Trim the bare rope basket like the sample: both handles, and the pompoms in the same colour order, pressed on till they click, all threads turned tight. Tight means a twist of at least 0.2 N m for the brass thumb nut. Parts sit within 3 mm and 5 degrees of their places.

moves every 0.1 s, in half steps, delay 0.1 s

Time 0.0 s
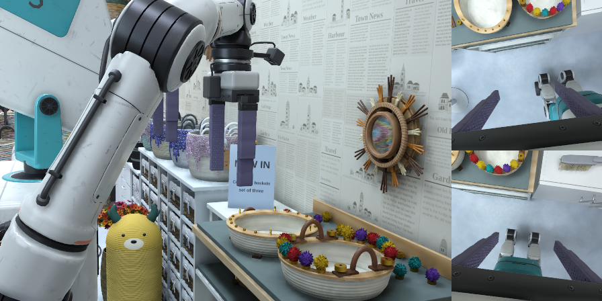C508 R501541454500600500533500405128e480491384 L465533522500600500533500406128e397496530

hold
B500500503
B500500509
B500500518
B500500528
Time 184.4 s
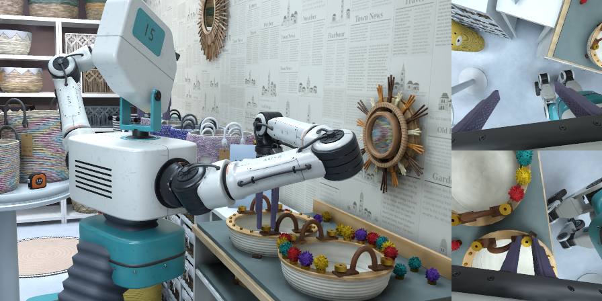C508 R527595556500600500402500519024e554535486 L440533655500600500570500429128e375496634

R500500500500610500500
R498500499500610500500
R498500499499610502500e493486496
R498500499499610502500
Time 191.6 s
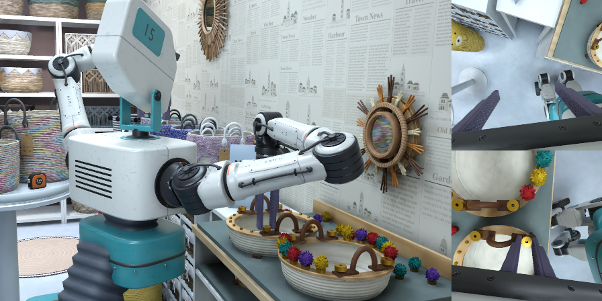C508 R527595556500600500400500499023e555537487 L440533656500600500570500429128e375496634

R498500499500610500500
R500500500500610500500e495488496
R500500500499610502500
R500500500500610500500
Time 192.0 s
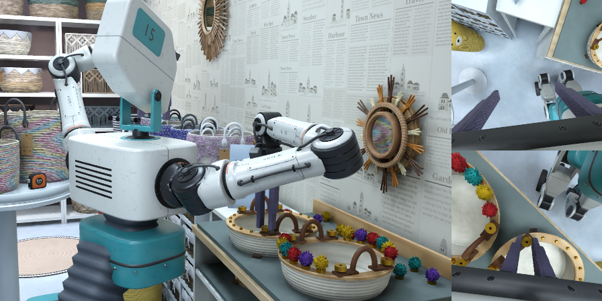C508 R527595556500600500433500574023e554534486 L440533655500600500570500429128e375496634

R500500500500610500500e494486495
R500500500500610500500
R500500500500610500500
R500500500500608500500e493486496
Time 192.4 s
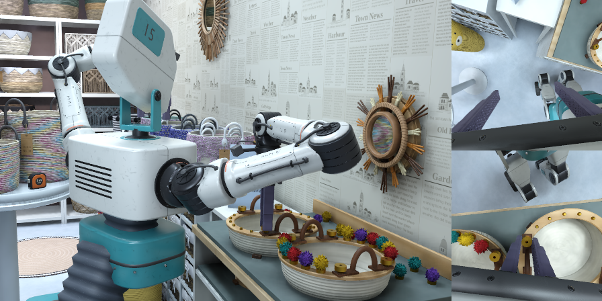C508 R527595556500600500511500599023e552532486 L440533655500600500570500429128e375496634

R500500500500608500500
R500500500500586500500
R500500500500540500500
R500500500500510500500
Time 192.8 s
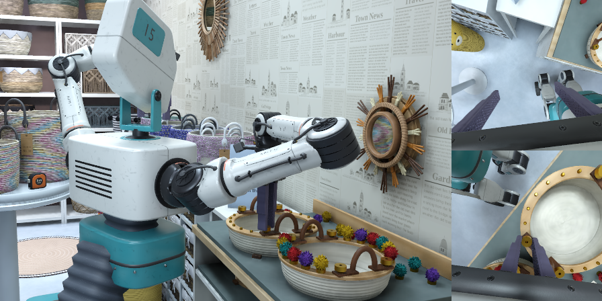C508 R527595556500600500564500577023e551530485 L440533655500600500570500429128e375496634

hold
hold
R500500500500500500510
R499500502500500500507
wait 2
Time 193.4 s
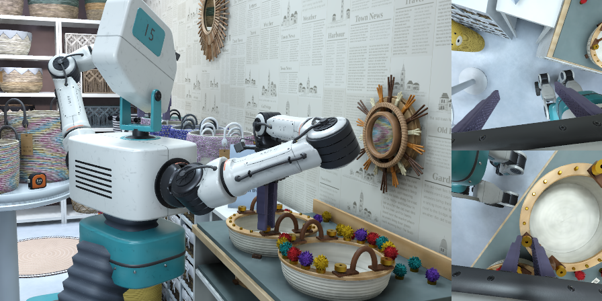C508 R527595556500600500565500576031e551530485 L440533655500600500570500429128e375496634

hold
hold
R500500500500474500500
R500500500500430500500e503506499
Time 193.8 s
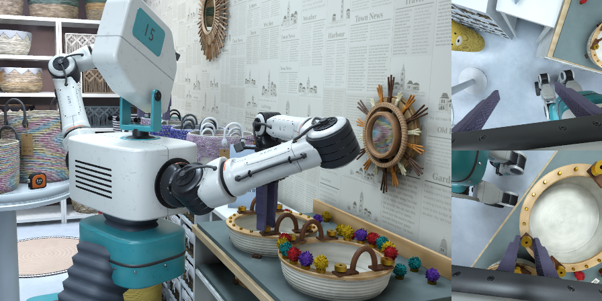C508 R527595556500600500558500581030e552530485 L440533655500600500570500429128e375496634

R501500498500400500500
R500498500500390500500
R500494500500390500500e505508503
R500488500500390500500
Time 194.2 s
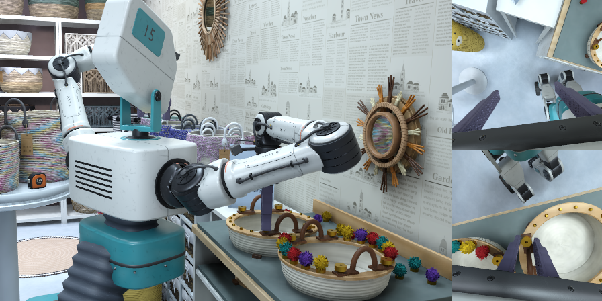C508 R527594556500600500482500598030e553532486 L440533655500600500570500429128e375496634

R500482500500390500500
R500480500500390500500e502504501
R500486500500392500500e502504501
R500494500500390500500e504506502
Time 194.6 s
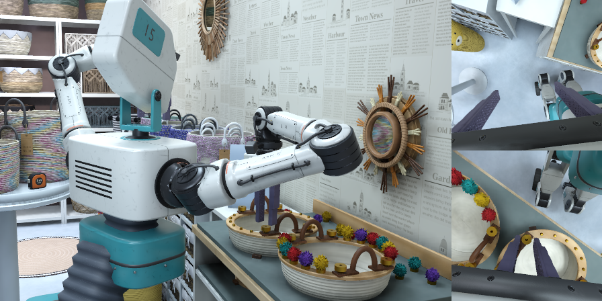C508 R527591556500600500415500552030e553533487 L440533655500600500570500429128e375496634

R500500500500390500500
R500500500500390500500
R501500498500390500500
R500500500500392500500e504508502
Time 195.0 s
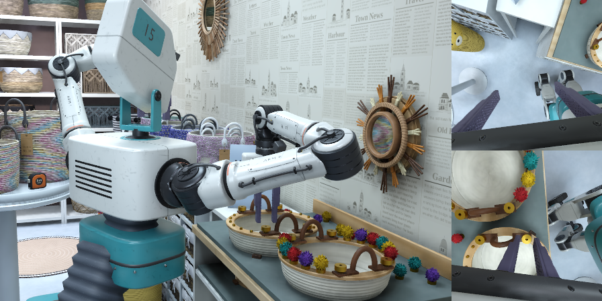C508 R527590556500600500404500471030e555537488 L440533655500600500570500429128e375496634

R500500500500392500500
R500500500500390500500
R500504500500390500500
R500512500500390500500e505514504
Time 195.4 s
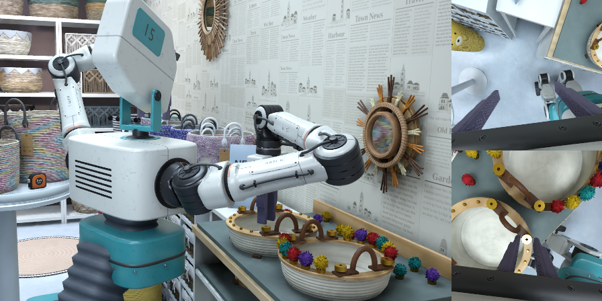C508 R527591556500600500458500409030e556539488 L440533655500600500570500429128e375496634

R500518500500390500500e504512502
R500520500500390500500e504514502
R500514500500390500500e505518503
R500506500500390500500e505514504
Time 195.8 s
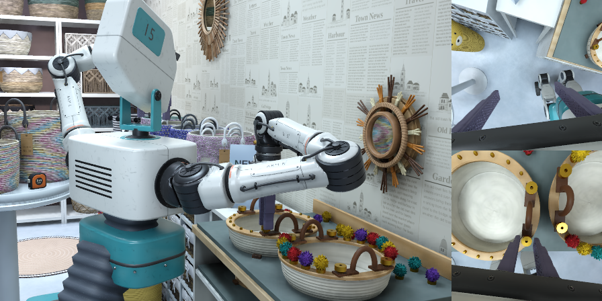C508 R527594556500600500540500408030e557543489 L440533655500600500570500429128e375496634

R500502500500390500500
R500500500500390500500
R500500500500416500500e502504501
R500500500501460498500
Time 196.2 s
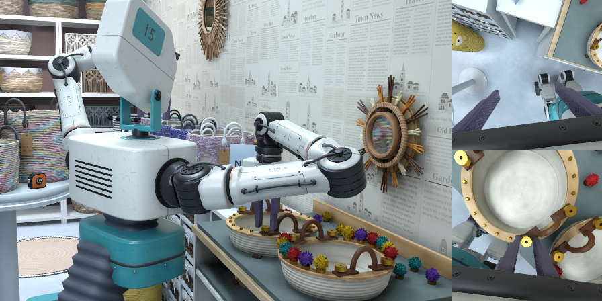C508 R527595556499600500592501462030e558545490 L440533655500600500570500429128e375496634

hold
R500500500500500500500
R500500500
R500500500500502500470
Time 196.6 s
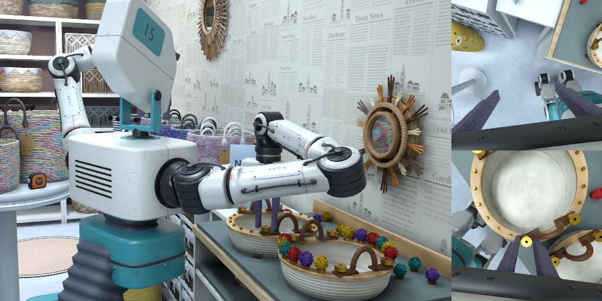C508 R527595556500600500594500466030e558545489 L440533655500600500570500429128e375496634

hold
R500500500500500500500
hold
hold
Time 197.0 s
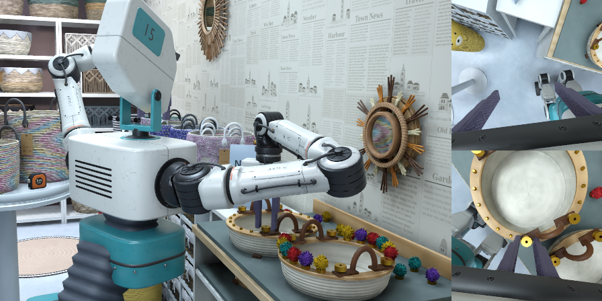C508 R527595556500600500594500466024e558545489 L440533655500600500570500429128e375496634

hold
R500500500500526500500
R500500500500570500500
R500500500500600500500
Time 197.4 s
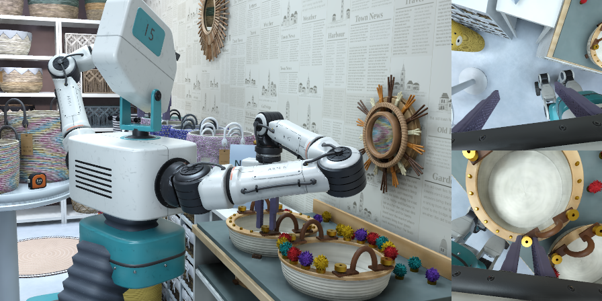C508 R527595556500600500582500443023e557544489 L440533655500600500570500429128e375496634

R500500500500608500500e495488496
R500500500500608500500
R500500500499610502500
R500500500499610502500e495486496
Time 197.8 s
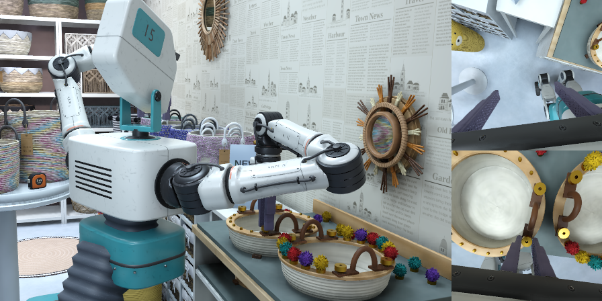C508 R527595556500600500513500401023e557542489 L440533655500600500570500429128e375496634

R500500500500610500500
R500500500500610500500
R500500500500610500500
R500500500500610500500e495488497
